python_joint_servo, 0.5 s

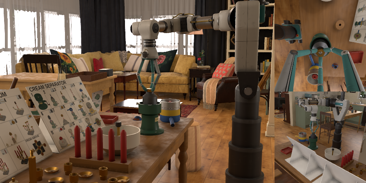R joints 90 42 -94 107 -92 86 -82, 450 -101 214, 0 0 -100, 84 -54 0, 23, tips 0 -17 199, 17 9 199, -15 10 199. Torso joints 412. Base. Camera 63 1535 457, 26 -95 -15, -96 -26 -1
arm.servo_j([1.568, 0.725, -1.642, 1.870, -1.609, 1.502, -1.424])
arm.gripper.move(0.023)
arm.move_thumb(0.000, -0.017, 0.199)
arm.move_index(0.017, 0.009, 0.199)
arm.move_middle(-0.015, 0.010, 0.199)
torso.move(0.412)
base.move(0.000, 0.000, 0.000)

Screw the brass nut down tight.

arm.servo_j([1.556, 0.728, -1.624, 1.871, -1.616, 1.510, -0.159])
arm.gripper.move(0.028)
arm.move_thumb(0.000, 0.012, 0.187)
arm.move_index(-0.020, -0.011, 0.181)
arm.move_middle(0.022, -0.014, 0.179)
